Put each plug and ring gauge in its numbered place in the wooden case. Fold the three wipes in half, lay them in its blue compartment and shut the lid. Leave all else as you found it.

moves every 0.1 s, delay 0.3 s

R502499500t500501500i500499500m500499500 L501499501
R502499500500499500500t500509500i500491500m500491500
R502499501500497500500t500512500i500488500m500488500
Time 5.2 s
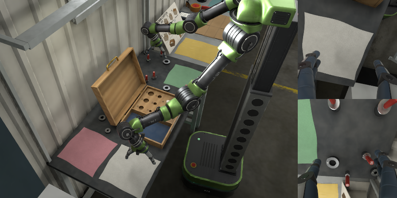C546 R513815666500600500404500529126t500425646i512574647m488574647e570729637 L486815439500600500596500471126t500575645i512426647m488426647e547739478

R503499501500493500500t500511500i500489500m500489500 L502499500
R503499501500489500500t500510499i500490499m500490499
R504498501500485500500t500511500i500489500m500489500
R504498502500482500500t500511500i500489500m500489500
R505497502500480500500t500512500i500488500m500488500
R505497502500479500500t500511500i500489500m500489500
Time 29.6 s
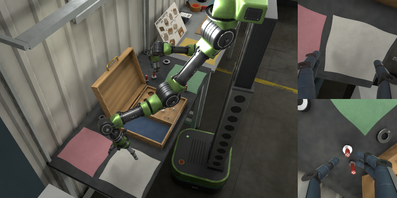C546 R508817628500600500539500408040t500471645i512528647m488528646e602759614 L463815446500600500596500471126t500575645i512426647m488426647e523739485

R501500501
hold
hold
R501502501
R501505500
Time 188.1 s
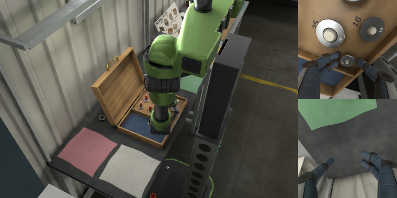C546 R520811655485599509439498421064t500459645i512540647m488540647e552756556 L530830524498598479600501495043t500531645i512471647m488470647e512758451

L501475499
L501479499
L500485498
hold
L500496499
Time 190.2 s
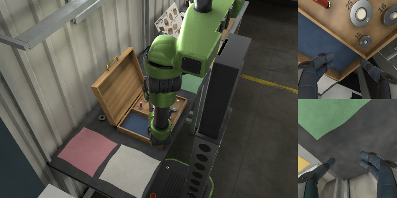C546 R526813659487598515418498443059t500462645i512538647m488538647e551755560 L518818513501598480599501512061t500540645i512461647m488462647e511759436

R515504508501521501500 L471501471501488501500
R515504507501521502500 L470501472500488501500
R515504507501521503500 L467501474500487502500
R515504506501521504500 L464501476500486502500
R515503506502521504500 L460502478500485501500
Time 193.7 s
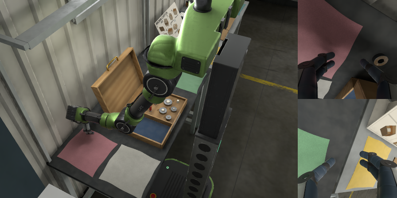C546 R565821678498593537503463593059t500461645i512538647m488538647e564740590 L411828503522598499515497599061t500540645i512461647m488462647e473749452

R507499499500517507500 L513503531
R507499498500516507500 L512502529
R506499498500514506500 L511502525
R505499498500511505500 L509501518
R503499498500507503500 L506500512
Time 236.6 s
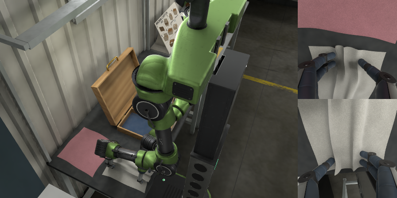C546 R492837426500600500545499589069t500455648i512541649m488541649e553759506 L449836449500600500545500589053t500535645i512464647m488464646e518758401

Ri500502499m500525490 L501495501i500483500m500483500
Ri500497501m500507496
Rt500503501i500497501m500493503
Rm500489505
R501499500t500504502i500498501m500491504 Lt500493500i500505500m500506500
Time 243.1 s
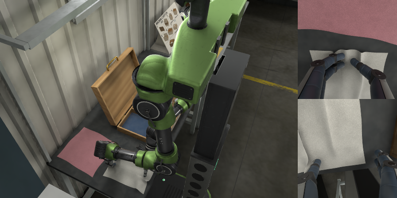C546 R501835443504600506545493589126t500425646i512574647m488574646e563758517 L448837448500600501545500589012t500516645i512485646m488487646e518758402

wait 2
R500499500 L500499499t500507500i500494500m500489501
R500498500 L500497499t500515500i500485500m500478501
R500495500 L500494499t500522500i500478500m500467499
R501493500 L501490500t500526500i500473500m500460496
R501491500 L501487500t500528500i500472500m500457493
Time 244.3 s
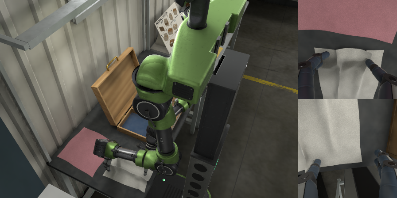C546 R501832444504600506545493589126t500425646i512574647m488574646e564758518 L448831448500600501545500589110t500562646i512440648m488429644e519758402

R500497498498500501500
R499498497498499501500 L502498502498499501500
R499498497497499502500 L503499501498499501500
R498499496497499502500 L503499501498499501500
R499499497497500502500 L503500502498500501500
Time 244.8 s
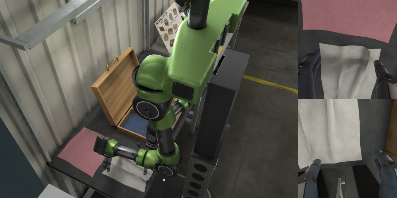C546 R501829443503600505545495589126t500425646i512574647m488574646e565758519 L448829448499600499544502590126t500576646i512427646m488426646e520758401

R499499497497500501500 L503500502498500501500
R499499497497500501500 L503500502498499501500
R498499496497499502500 L503499501498499501500
R499500496497499502500 L503499501498499501500
R499500496 L503499502498500501500
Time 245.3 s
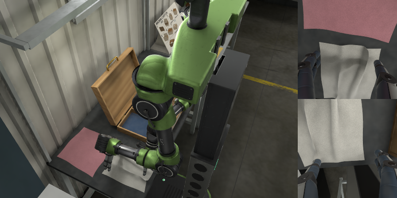C546 R500829442501600501544499590126t500425646i512574647m488574646e565758519 L449829449497600496544505590126t500576646i512426646m488426646e520757400

R499499496497500502500 L502499502498500501500
R499499496497499502500 L502499502498500501500
R499499497497499502500 L502500502498499501500
R498499497 L503500502498499501500
R499499497497500501500 L503499502498499501500
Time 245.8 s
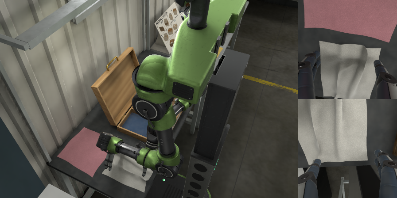C546 R499829440498600496543504590126t500425646i512574647m488574646e566758520 L450829450496600493543508590126t500576646i512426646m488426646e520757399

R499499496497500501500 L503499502498499501500
R499499496497499502500 L502499501498499501500
R499499496497499502500 L502499501498499502500
R499500497 L503499501
R499500497497499501500 L503500502498500501500
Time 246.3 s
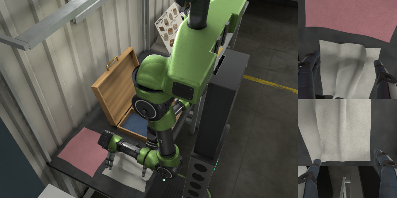C546 R498829438496600492542509590126t500425646i512574647m488574646e566757520 L451829450495599489541512590126t500576646i512426646m488426646e520757398

R499499496497499502500 L503500502498500501500
R499499496497500502500 L502500502498500501500
R499500497497500502500 L502501501498499501500
R499500497 L502502501
R499501497498499501500 L501505501
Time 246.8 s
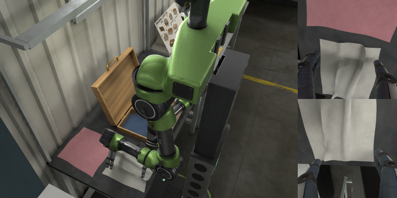C546 R497828437494599488541513590126t500425646i512574647m488574646e566757520 L452829451493599486541515590126t500576646i512426646m488426646e520757397

R499502498 L501506500
R500504498 L501507500
R500506499499500501500 L501507500
R500507499 L501507500
R500508500 L501507500
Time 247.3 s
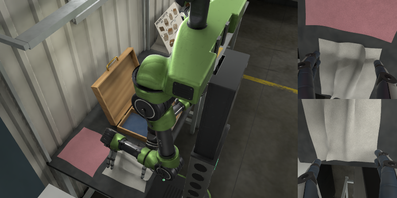C546 R497829436492599485540516590126t500425646i512574647m488574646e567757520 L452830451493599485540517590126t500576646i512426646m488426646e520757396

R501508500 L500505500
R501506500 L500503500
R501505500
hold
R500502500
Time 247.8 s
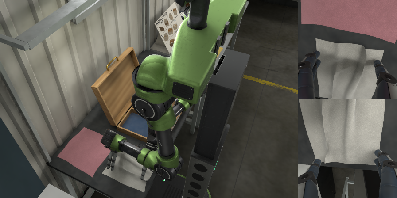C546 R497832435492598485540517590126t500425646i512574647m488574646e566758520 L452833451493599485540517590126t500576646i512426646m488426646e519757397

L501500500
hold
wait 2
R501501499500500499500 L501501500499500501500
L501502499
L501503499
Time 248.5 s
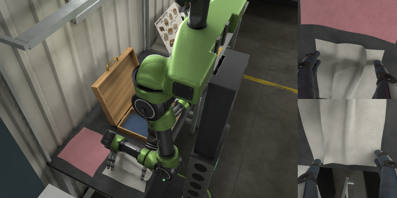C546 R496833436492598485540517590126t500425646i512574647m488574646e566758519 L452834451493599485540517590126t500576646i512426646m488426646e519757397

R500502500 L500503499
R500502500
R501502501 L501502501
R503502504 L503502505
R504502507 L505502508t500499499
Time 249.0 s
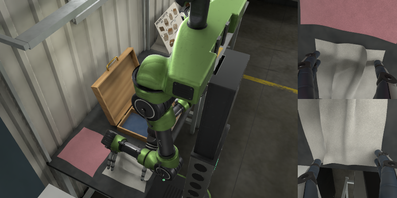C546 R496834435492599485540517590126t500425646i512574647m488574646e566758519 L452834451492599485540517590126t500576646i512426646m488426646e519757397

R504502508 L506502510t500500499
R504502509i500501500 L506502511
R505502510i500502499 L506502512t500503498
R506503511 L506503512t500505498
R506503511i500506497 L507503512
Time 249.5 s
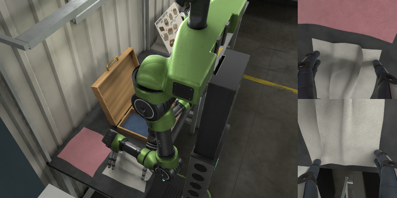C546 R497834437493599485540517590126t500425646i512572648m488574647e567757520 L453834454492599485540517590126t500572646i512426646m488426646e519757396

R506503511i500509497 L507503512t500508497
R506503511i500510496 L507503512t500509497
R506502510i500506498 L507503512t500510496
R506503510i500501500 L506503512
R507503511i500498501m500505498 L506503512t500509496
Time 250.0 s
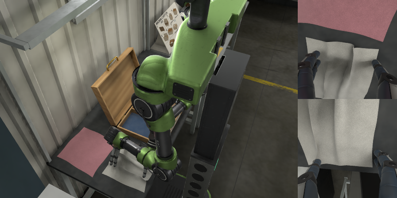C546 R499835441493599485540517590126t500425646i512575646m488572647e570756522 L456834459492599485540516590126t500571646i512426646m488426646e517758396

R507504511m500509497 L506503512
R507504512i500497501m500511496 L507503513t500508497
R507504512m500512496 L507503513
R507503510m500512496 L506503511
R505503507m500512496 Lt500505498
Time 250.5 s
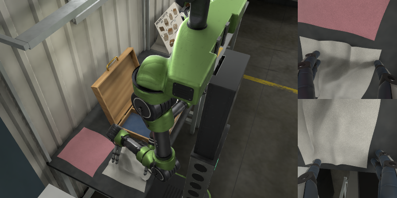C546 R501834444493599485540516590126t500425646i512575646m488567649e572756524 L458835462492599485540516590126t500575645i512426646m488426646e515758396

Rm500510496
Rm500505497
Rm500498500
Rm500494502
Ri500502500m500494503 Lt500505497
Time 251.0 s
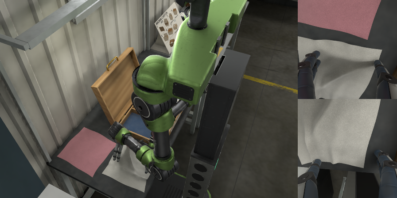C546 R502835447493599486540516590126t500425646i512573647m488581644e574755525 L459835465492599486540516590126t500576646i512426646m488426646e514758396

Rt500504500i500497500m500492502 Lt500498499i500505500m500505500
R501500501t500512500i500489500m500486501 L501501501499500500500t500497501i500503501m500504501
R501498501500500500500t500512500 L501499500500500499500t500488504i500509503m500509503
R500494499t500511499i500488500m500487500 L500498499t500478506i500515504m500515504
R500491498t500504500i500498500m500498500 L500497498t500474505i500519504m500518504
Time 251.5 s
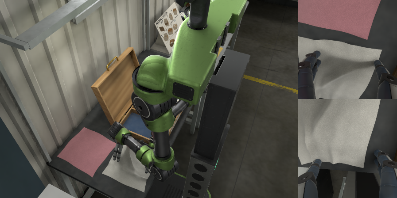C546 R502835447493599486540516590126t500427646i512572647m488573646e574755525 L459835466492599486540516590126t500575645i512429647m488429647e514758396

R500490498t500506501i500496501m500495501 L500497498500501500500t500504499i500496499m500497499
R500489498t500503500i500498500m500497500 L500498499501501499500t500501499i500498499m500499499
R499490496501500499500t500503500i500496500m500495500 L500499499502501499500t500516495i500487496m500488496
R497492493502501499500 L500501500503501498500t500508496i500493497
R494495488503501498500i500501500m500499500 L500502500504501498500m500493498
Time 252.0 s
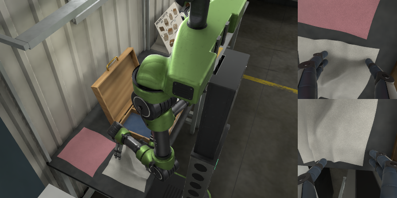C546 R502832447493599486540516590103t500441646i512561647m488560647e575755526 L459834466493599487540515590102t500559650i512440650m488440650e514758396

R492498485504501498500t500510501i500494501m500493501 L500503499504501498500
R490499483505501498500t500500499i500498500m500499500 L500502499504501498500
R489500482505502498500t500505500i500496500m500496500 L499502499504501498500
R489500481505502497500t500495499i500501499m500502499 L499502500504502498500
R490501481505502497500 L500503500504502498500
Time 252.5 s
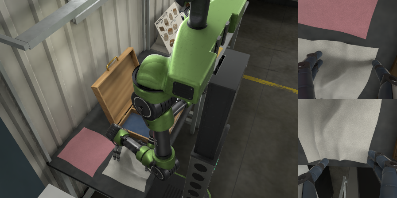C546 R500830443495599489541512590091t500447646i512556648m488554647e571756524 L459834466496600491542509590121t500570645i512431647m488431647e515758396

R491502482505501497500m500503500 L500503500504502498500
R492502484505501498500 L500503499503501498500
R493503487504501498500m500501500 L500502499503501498500
R495504490 L500502499
R497506493 L501502500
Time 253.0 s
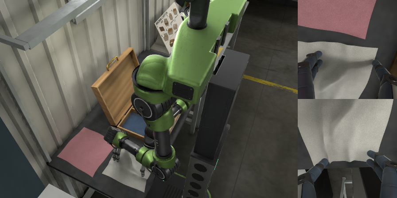C546 R495830435499600498544503590096t500443645i512556647m488556647e561759514 L459836466499600498545502590122t500570645i512431647m488431647e515758397

R499509497
R500510499 L501501500
R500510500 L501501500
R500509500
R501508500
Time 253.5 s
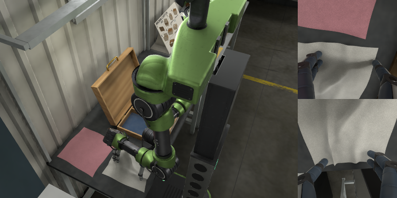C546 R494833432500600500545500590096t500443645i512556647m488556647e557759511 L459837465500600499545500589122t500570645i512431647m488431647e515758398

R501506500
R501504500
hold
hold
hold
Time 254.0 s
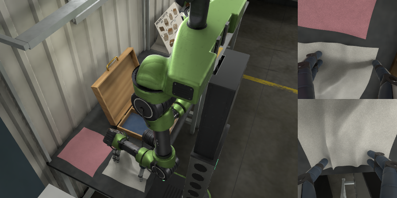C546 R493836432500600500544500590096t500443645i512556647m488556647e557759510 L459837465500600499545500589122t500570645i512431647m488431647e515758398

R501500500500501500500
R501501500 L501501500
L501502500
R501502500 L501502500
R501502500 L500502500
R501502500 L500503500
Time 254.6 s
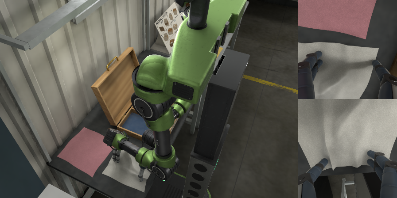C546 R494837432500600500545500589096t500443645i512556647m488556647e557759510 L459837465500600499545500589122t500570645i512431647m488431647e515758398

R501502500
hold
R501502501500501500500
Ri500499500
hold
